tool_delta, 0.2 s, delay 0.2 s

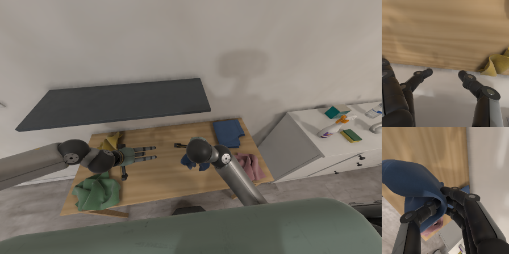R 34 551 307, 4 85 53, 5 -53 84, 5, tips 0 -17 144, 23 0 144, 0 6 148, -23 -1 145. L -283 600 290, 5 85 52, -99 9 -6, 50, tips 0 35 145, 23 -102 130, 0 -33 147, -23 -102 129. Base. Head -6 52. Camera 803, 0 79 61, 100 0 0

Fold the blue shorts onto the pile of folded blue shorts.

R500500500500500500495t500523489i500491496m500482491r500490494 L500500500500500500501t500500500i500499500m500500500r500500500 B500500500 E500499
